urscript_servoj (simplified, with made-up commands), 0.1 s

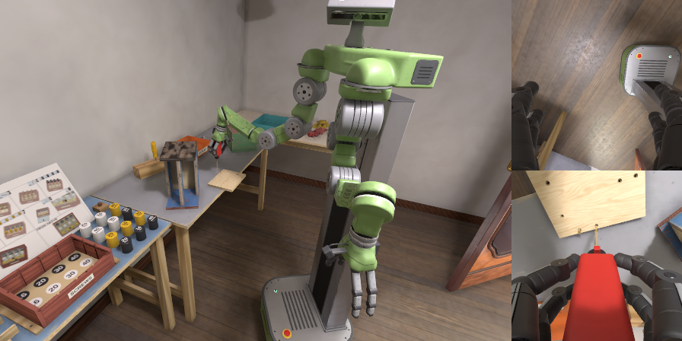R joints 44 10 33 66 140 118 50, 463 -568 978, 17 -16 -97, 69 72 0, 34, tips 19 -24 145, 18 26 145, -18 25 145, -18 -25 145. L joints 72 -51 90 79 105 165 123, 173 473 1066, 0 0 -100, 0 -100 0, 126, tips 18 74 147, 18 -74 147, -18 -74 147, -18 74 147. Torso joints 831. Base. Camera 509 874 1620, -17 -87 -47, -98 17 5
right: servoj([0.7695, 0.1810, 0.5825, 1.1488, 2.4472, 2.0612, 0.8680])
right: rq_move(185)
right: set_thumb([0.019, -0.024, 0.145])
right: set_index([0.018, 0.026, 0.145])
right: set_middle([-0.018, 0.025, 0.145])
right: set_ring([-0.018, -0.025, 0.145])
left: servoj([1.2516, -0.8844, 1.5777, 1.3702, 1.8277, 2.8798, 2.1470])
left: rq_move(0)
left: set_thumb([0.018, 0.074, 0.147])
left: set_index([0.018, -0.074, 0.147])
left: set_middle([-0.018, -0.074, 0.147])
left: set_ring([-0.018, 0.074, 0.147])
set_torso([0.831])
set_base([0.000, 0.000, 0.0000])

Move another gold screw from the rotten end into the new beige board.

right: servoj([0.7686, 0.1813, 0.5646, 1.1471, 2.4634, 2.0324, 0.8851])
right: rq_move(215)
right: set_thumb([0.018, 0.013, 0.125])
right: set_index([0.018, -0.026, 0.111])
right: set_middle([-0.018, -0.028, 0.111])
right: set_ring([-0.018, 0.027, 0.111])
left: servoj([1.2519, -0.8833, 1.5768, 1.3699, 1.8281, 2.8795, 2.1470])
set_base([0.000, 0.000, -0.0001])
